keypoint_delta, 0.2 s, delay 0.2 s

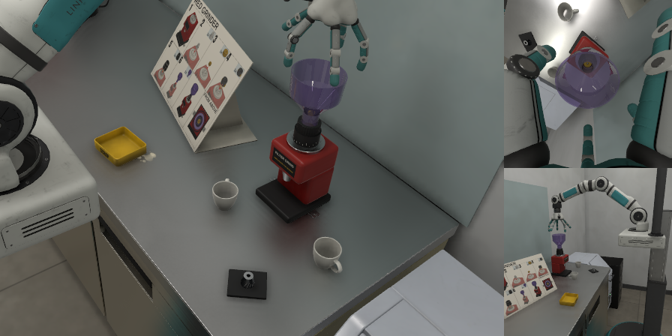R 203 562 1010, 0 100 0, 93 0 37, 144, tips 0 -80 146, 113 -37 129, 47 64 147, -47 65 147, -113 -37 129. Base. Camera 975, 6 66 75, 100 -9 0

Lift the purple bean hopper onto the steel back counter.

R499517499500500501500500502t500500500i500500500m500500500r500500500l500500500 B500500500
